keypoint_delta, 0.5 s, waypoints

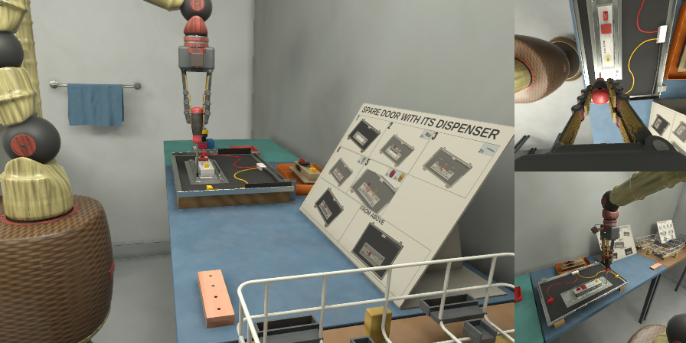R -161 118 1044, -1 100 -1, 98 1 19, 30. Camera 301, 1 25 97, 100 -2 0

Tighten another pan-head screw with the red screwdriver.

R499499499537500524468499477
